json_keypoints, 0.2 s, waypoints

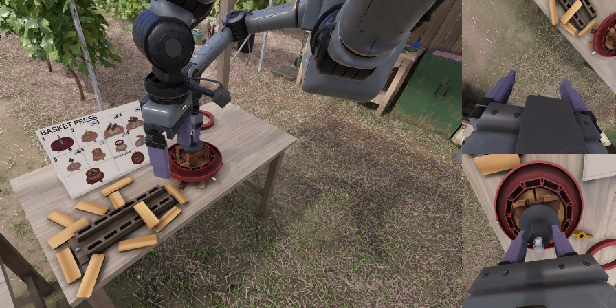R 478 -73 976, 0 0 -100, 87 -50 0, 52. L 323 425 1305, 0 0 -100, 0 -100 0, 94. Base. Camera 156 756 1610, 13 -76 -63, -97 -23 8
{"right": {"points": [478.4, -73.1, 1095.5, 447.0, -55.5, 975.6, 509.4, -91.1, 975.5]}, "left": {"points": [323.3, 425.5, 1424.6, 323.2, 368.4, 1304.6, 323.2, 482.4, 1304.5]}, "base": [0.0, 0.0, 0.000]}

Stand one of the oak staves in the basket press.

{"right": {"points": [479.5, -73.3, 1135.5, 448.0, -55.7, 1015.6, 510.4, -91.3, 1015.5]}, "left": {"points": [323.6, 425.3, 1424.8, 323.6, 368.3, 1304.9, 323.6, 482.3, 1304.8]}, "base": [-0.1, -0.1, 0.000]}
